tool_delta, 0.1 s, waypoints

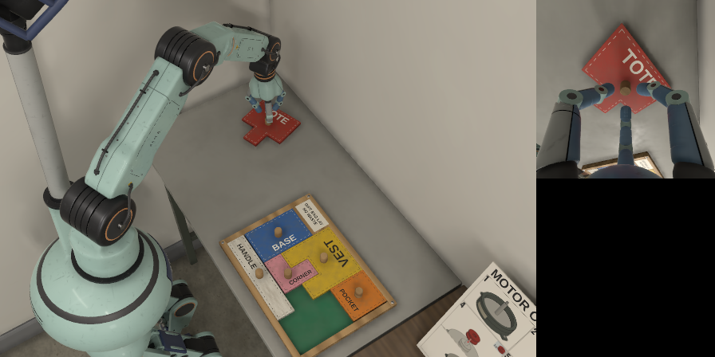R -63 1367 1214, 1 100 0, 92 0 -38, 37, tips 0 -27 146, 23 13 147, -23 13 147. Base. Camera 1425, -4 81 58, 100 4 0

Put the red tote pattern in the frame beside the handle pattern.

R499501505501500499494t500504500i496498500m504497500 B500500500
